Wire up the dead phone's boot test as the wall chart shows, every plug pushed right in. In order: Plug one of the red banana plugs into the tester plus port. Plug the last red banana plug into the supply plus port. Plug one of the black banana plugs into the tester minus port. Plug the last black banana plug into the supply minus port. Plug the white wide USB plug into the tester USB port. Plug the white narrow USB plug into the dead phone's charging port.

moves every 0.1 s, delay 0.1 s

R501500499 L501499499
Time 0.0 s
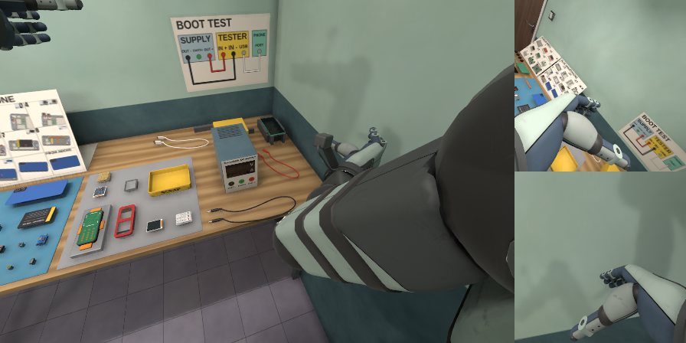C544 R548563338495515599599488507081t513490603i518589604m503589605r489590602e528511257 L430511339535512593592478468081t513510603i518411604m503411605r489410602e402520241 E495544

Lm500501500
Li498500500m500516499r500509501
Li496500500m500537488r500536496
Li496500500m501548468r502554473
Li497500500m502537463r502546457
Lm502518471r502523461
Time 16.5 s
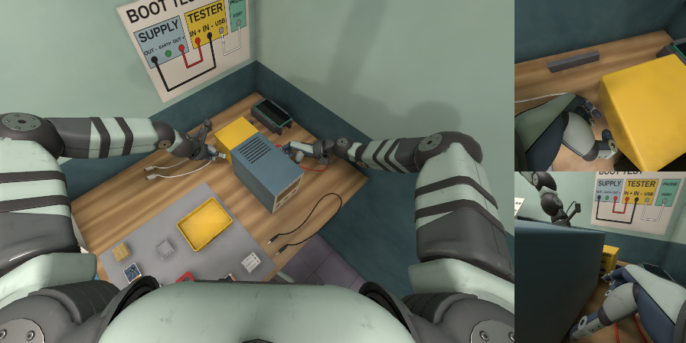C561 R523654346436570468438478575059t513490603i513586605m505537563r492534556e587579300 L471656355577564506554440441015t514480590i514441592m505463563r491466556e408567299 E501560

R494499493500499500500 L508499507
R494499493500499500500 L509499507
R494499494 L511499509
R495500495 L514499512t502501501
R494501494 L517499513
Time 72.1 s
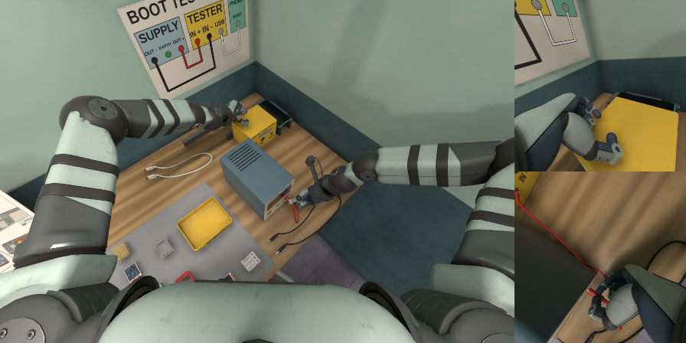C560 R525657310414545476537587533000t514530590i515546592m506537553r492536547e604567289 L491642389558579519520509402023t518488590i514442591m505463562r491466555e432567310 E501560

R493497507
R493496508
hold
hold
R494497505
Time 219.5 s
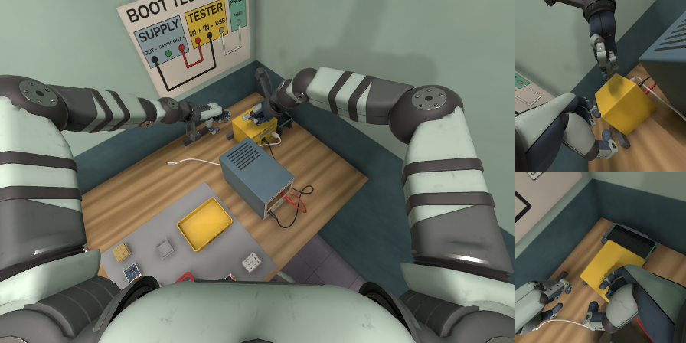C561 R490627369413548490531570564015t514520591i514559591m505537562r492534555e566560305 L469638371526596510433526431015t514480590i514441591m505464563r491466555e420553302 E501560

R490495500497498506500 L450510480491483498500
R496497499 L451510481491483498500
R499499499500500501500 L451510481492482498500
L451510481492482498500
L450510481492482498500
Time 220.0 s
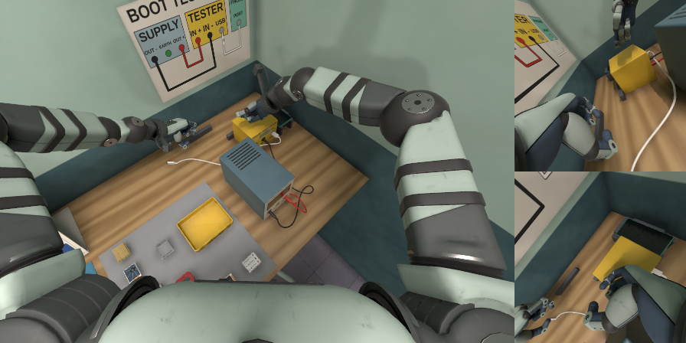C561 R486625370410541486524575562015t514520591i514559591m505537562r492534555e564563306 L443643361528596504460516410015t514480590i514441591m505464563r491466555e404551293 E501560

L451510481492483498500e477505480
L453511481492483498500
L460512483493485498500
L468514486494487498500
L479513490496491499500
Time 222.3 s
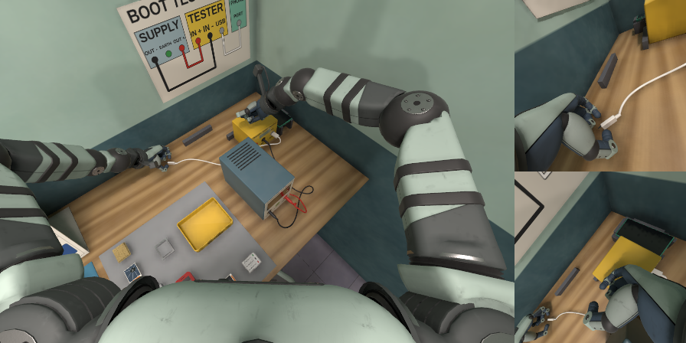C561 R486625370410541486524574562015t514520591i514559591m505537562r492534555e564563306 L420666353533595499497500400015t514480590i514441591m505464563r491466555e396564288 E501560

L501503499
hold
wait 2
Lt500497500i500503500m501500500
Lt500496500i500504500
hold
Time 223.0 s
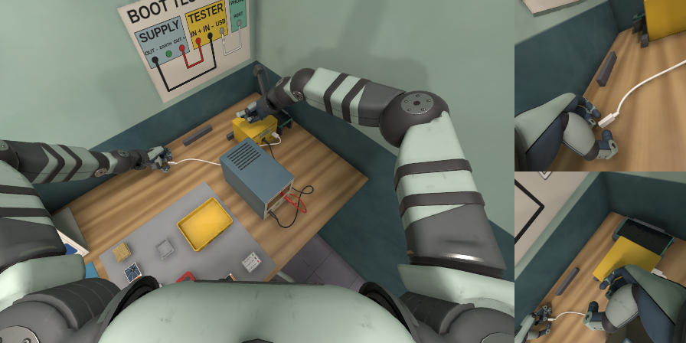C561 R486625370410541486524574562015t514520591i514559591m505537562r492534555e564563307 L420668354533595499497500400015t514480590i514442591m505464563r491466555e396566289 E501560

Lt500497501i500504501
Li500504501
Lt500497500i500504500
Lt500497500i501505500
L500500499t500497500i501505500
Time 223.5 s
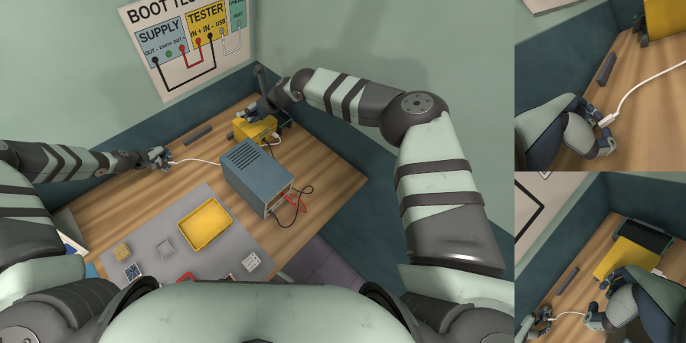C561 R486625370410541486524574562015t514520591i514559591m505537562r492534555e564563307 L420668354533594499497500400007t515476591i515448592m506464563r491466555e396566289 E501560

Lt500497500i501505500
Lt500497500i501505500
Li500505500
Lt499497500i500504500
Lt500500499i500501499
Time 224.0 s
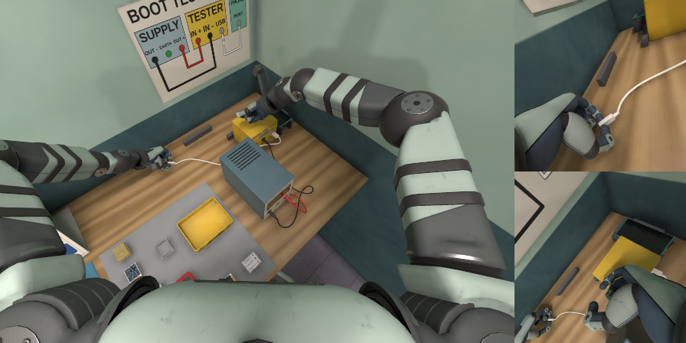C561 R486625370410541486524574562015t514520591i514559591m505537562r492534555e564563306 L420668354533595499497500400000t515472590i516455592m506464563r491466555e396566289 E501560

R499500498 L501499498t500495497i501505496m500500498r500500499
R497501498 L501497498t501490494i502510493m500500497r500500497
R496502497 L501491499t501491496i502508495
R496501497 L502486500t501494498i501506497m500500497
R496501497 L507482501502502500500m500500497r500500498
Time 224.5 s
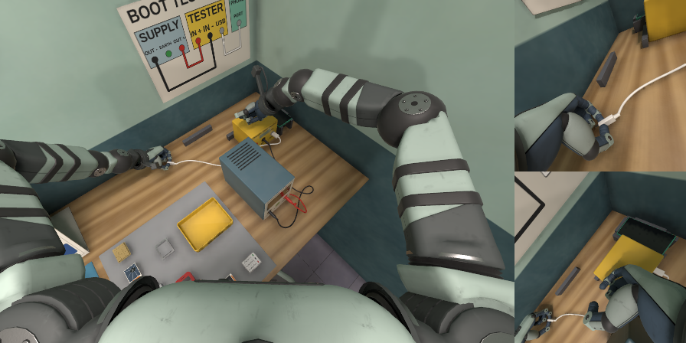C561 R485626370410541486524574562015t514520591i514559591m505537562r492534555e564564306 L420666353533595499497500400000t515471589i516456591m506464560r491466553e396564288 E501560

R497501497 L512477504505504500500r500500498
R499501498 L519474507508507500500m500500497r500500498
L527472510511510500500
L535473513513512500500m500500497r500499498
L540473515516514500500e507500507
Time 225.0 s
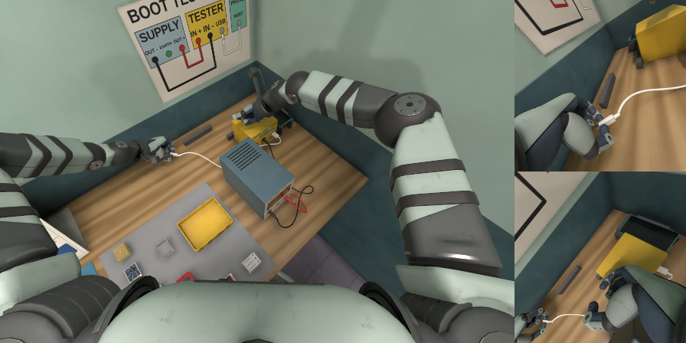C561 R483627369410541486524574562015t514520591i514559591m505537562r492534555e562564307 L428655357533594506487511401000t515471590i516456591m506464556r491466550e396558287 E501560

L543474515517516500500e508502508
L544475515518516500500m500499498r500499498
L544475515518516500500
L545476514518517500500
L545476513518517499500
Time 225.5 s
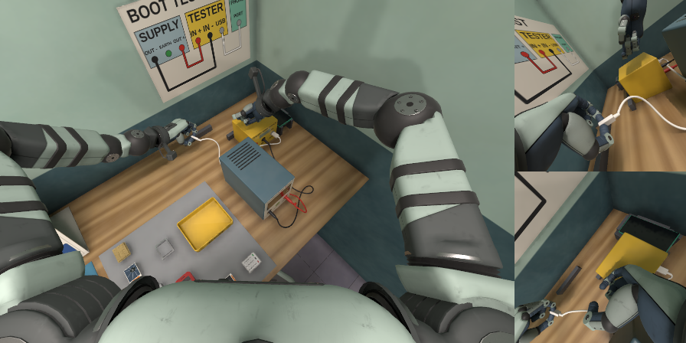C561 R483626369410541486524574562015t514520591i514559591m505537562r492534555e562564307 L450641366537590525461539416000t515471590i516456591m506463553r491464548e401558292 E501560

L542477512517516500500
L535480510515514500500
L528484507512511500500
R500499498 L520489504508508500500
L513492502505505500500
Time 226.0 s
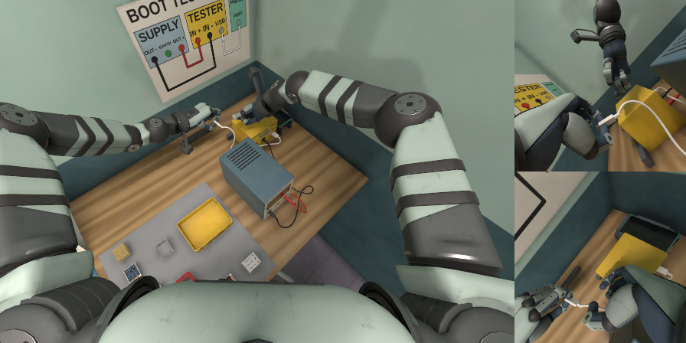C561 R483626369410541486524574562015t514520591i514559591m505537562r492534555e562564307 L470630372545581538442559444000t515471590i516456591m506463553r491464547e409561298 E501560

L506495501
hold
hold
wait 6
R502499498
hold
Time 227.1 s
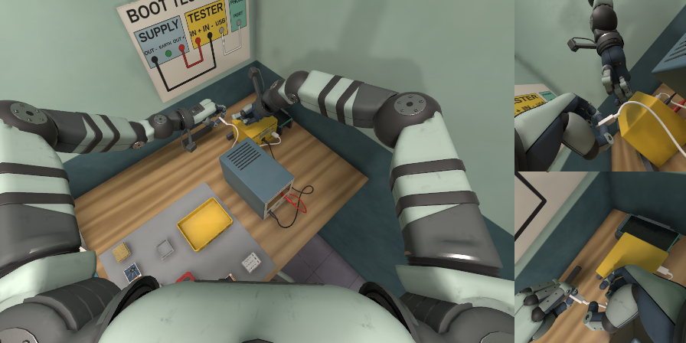C561 R483626369410541486524574562015t514520591i514559591m505537562r492534555e562564307 L473628373547579539440561449000t515471590i516456591m506463553r491464547e411561299 E501560

hold
hold
R498500498499500502500
R495501498499501503500
R490502498499501504500
R486502498499500505500
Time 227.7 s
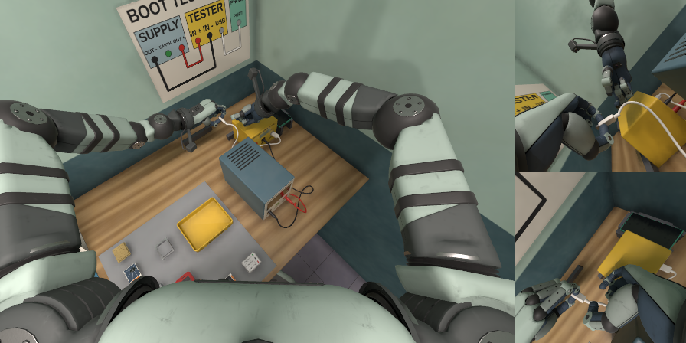C561 R481627369409538486522576561015t514520591i514559591m505537562r492534555e562565307 L473628373547579539440561449000t515471590i516456591m506463553r491464547e411561299 E501560

R485503498499500505500
R487503498499501504500
R490503498
R493502497
R495501497
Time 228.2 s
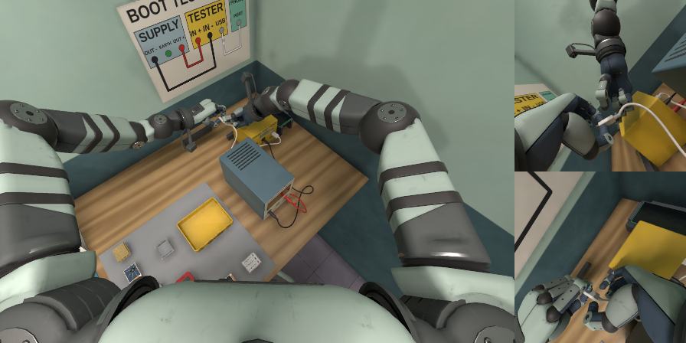C561 R474628368406532486518578560015t514520591i514559591m505537562r492534555e558569307 L473628373547579539440561449000t514471590i516456591m506463553r491464547e411561299 E501560

R497500498
Rr500500501
hold
hold
hold
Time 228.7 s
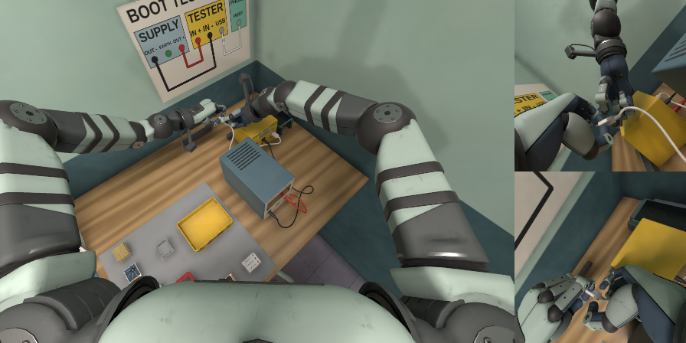C561 R473629368406532486518578560015t514520591i514559591m505537562r492534555e557570307 L473628373547579539440561449000t514471590i516456592m506463553r491464547e411561299 E501560

hold
hold
Rr499500500
hold
hold
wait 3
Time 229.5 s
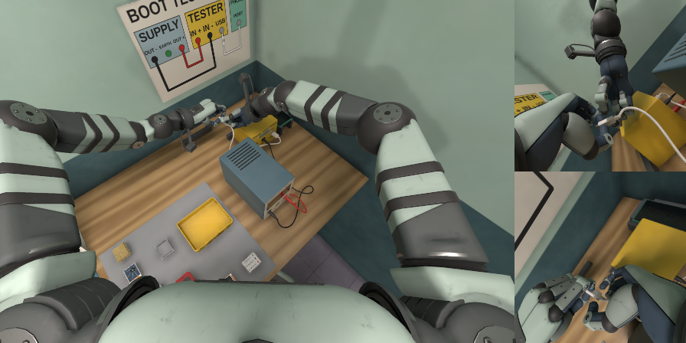C561 R473629368406532486518578560015t514520591i514559591m505537562r491534555e557570307 L473628373547579539440561449000t514471590i516456591m506463553r491464547e411561299 E501560

Rr501501500
hold
hold
Rr500500501
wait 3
Rr500499500
Rt500503500i500498500
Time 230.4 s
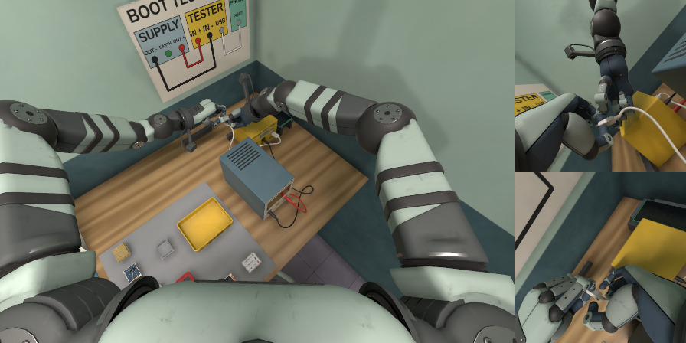C561 R473629368406532486518578560015t514520591i514559591m505537562r492534556e557570307 L473628373547579539440561449000t514471590i516456592m506463553r491464547e411561299 E501560

R499499499t501505500i501495500
hold
Ri501495500 Lt502494498
R500499498500501501500i500495500 Lt502492497i502508495
Rt500501499i500495500 Lt502491496i502509494
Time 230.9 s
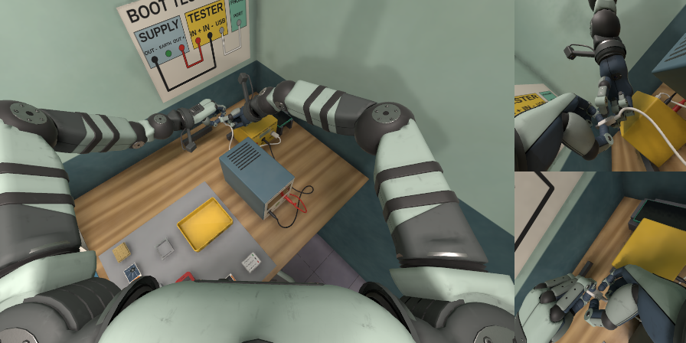C561 R472629368406532486518578560008t515524591i515554591m505536562r492533555e556570307 L473628373547579539440561449000t514471590i516456592m506463553r491464547e411561299 E501560

Rt500502500i500499500 Lt502489495i502510493
R500499499t500503500i500501500 Lt503488494i503512492
Rt500503500 Lt503486494i503513491
Rt500503500 Lt503486493
Rt500503500
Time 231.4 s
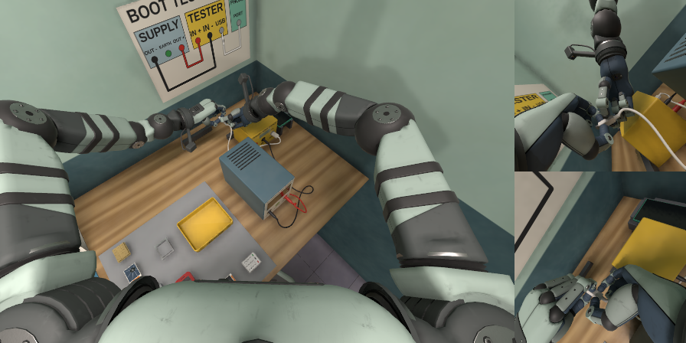C561 R472629368406531487518578560004t515527591i515552592m505536562r492533555e557570307 L473628373547579539440561449000t514471590i516456592m506463553r491464547e411561299 E501560

Rt500503500 Li503513490
Rt500503500
Rt500500499i500498499
Rt500503498i501494498m500500499r500501498
Rt501506496i502491496m500500497r500500497 Lt502491496i502509494
Rt501509495i502490495 Lt500498499i500502499
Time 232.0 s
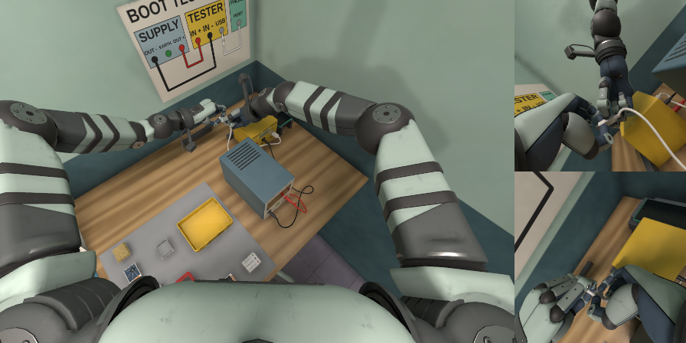C561 R472629368406531487518578560001t515530590i515551591m505536562r492534554e557570307 L473628373547579539440561449000t515471590i516456592m506463553r491464547e411561299 E501560

Rm500500497r500500498 Lt500501500i500499500
Rm500500497r500500498
Rr500500498 Lt500502500i500499500
Rm500500497r500500498 Li500499500
Lt500504500i499496500
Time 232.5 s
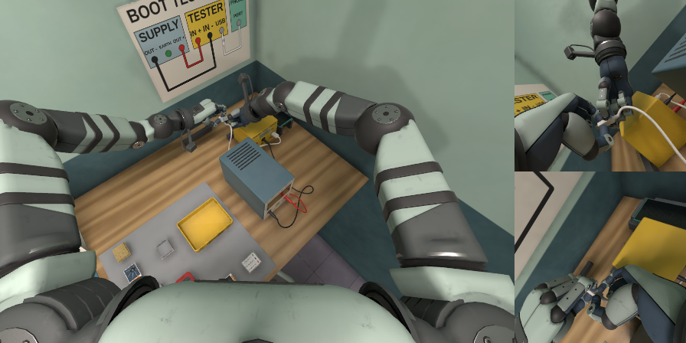C561 R472629368406531487518578560001t515530590i515551591m505537557r492534551e556570307 L473628373547579539440561449001t514473590i516455592m506463553r491464547e411561299 E501560

Rm500500498r500500498 Lt500508501i499490499m500501504r500501503
Rm500500498r500501498 Lt500510501i499488500m500501506r500501504
Lt500506500i499490500m500502506r500501504
Lt500502500m499500505r500501505
Rm500501499r500501499 Lt500499500m499500504
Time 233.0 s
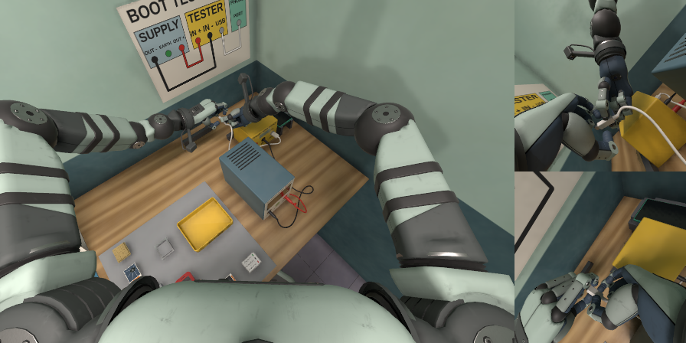C561 R472629368406531487518578560001t515530590i515551591m505537554r492535548e556570307 L473628373547579539440561449016t514482591i514442592m506464558r491465551e411561299 E501560

Lt500498500r500501504
Lt500499500
hold
L500498499
L498496498
L496491496
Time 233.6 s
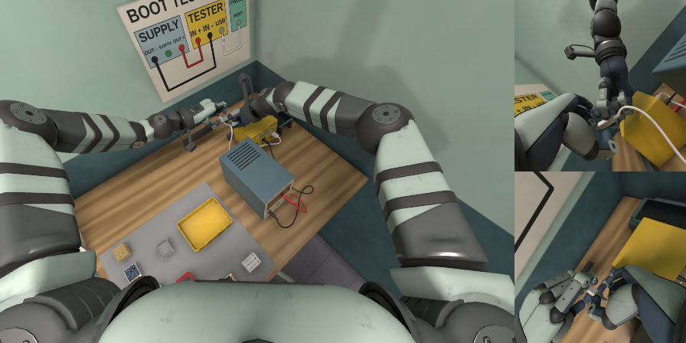C561 R472629368406531487518578560001t515530590i515551591m505538553r492536548e556570307 L473628373547579539440561449015t514480591i514441592m505464562r491466556e411561299 E501560

L493485493
R502498498 L490477490
R503497497 L488472488
R507496495500500499500 L488471488
R513495493501499497500 L490474489
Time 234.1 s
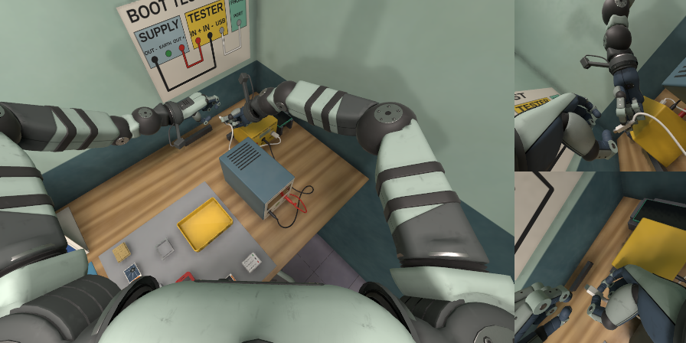C561 R473628368406531487518578560001t515530590i515551591m505538553r492536548e557570307 L468618369547579540440562449015t514480591i514441592m505464562r491466556e406553294 E501560

R523496491502498494500 L494480492e491489488
R532497489504497490500 L497487495
R541499488506495486500
R548501488506494483500e522480494 L500498498
R551505490506495482500
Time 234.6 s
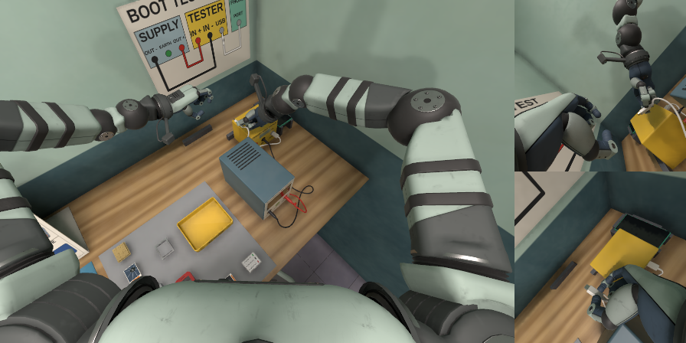C561 R488628363414548485527570566001t515530590i515551591m505538553r492536548e567561306 L465611367547579539440561449015t514480591i514441592m505464562r491466556e402547289 E501560

R551508494505497481500
R549511499504500481500
R548514504504502482500
R546518508504504482500
R544521512505506483500
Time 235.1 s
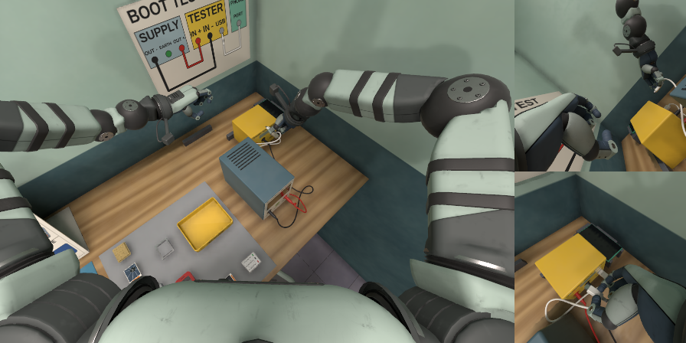C561 R515635363435575489547552572001t515530590i515551591m505538553r492536548e574553303 L464611367547579539440561449015t514480591i514441592m505464562r491466556e401547289 E501560

R538524515508508483500
R534527516511508483500
R527527518514508484500
R523528518516509485500
R517525517515507488500
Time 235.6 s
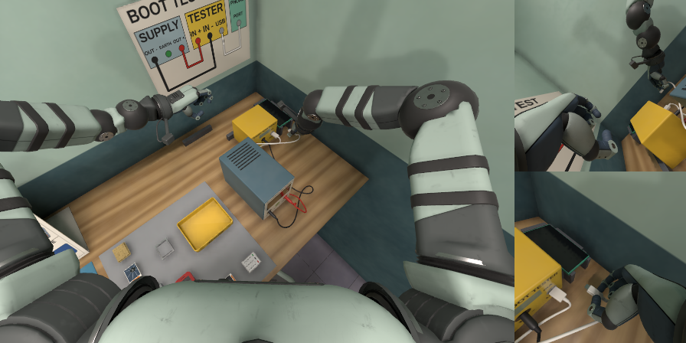C561 R533649373460591511568521570001t515530590i515551591m505538553r492536548e569557305 L464611367547579539440561449015t514480591i514441592m505464562r491466556e401547289 E501560

R513521514512505491500
R509514509508504494500
R505508505505503496500
R504504502
R502502500501500500500
